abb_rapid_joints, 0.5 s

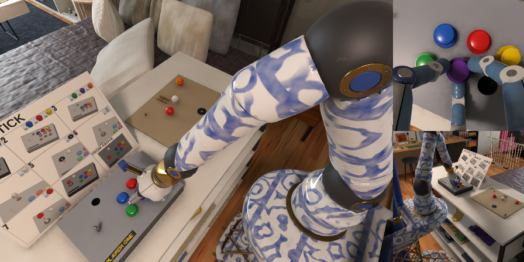R joints -36 24 -5 128 21 -1 106, 470 248 889, 43 23 -87, -3 -96 -27, 27, tips 0 -21 147, 20 10 147, -18 10 147. Torso joints 524. Base. Camera 205 365 1505, 36 -50 -79, -80 -60 3
MoveAbsJ [-36.3,24.4,-4.6,127.5,21.5,-1.1,106.5], vmax, fine, tool0;
g_MoveTo 26.6;
Set_thumb [0.0,-20.9,147.4];
Set_index [19.5,10.5,146.9];
Set_middle [-18.2,10.3,146.6];
Set_torso [524.3];
Set_base [0.0,0.0,0.0];

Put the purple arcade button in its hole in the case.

MoveAbsJ [-36.6,24.3,-4.9,127.5,21.5,-0.9,106.5], vmax, fine, tool0;
g_MoveTo 43.3;
Set_thumb [0.0,-29.6,146.3];
Set_index [26.7,15.3,145.8];
Set_middle [-26.9,15.7,146.2];
Set_base [0.1,0.1,0.0];
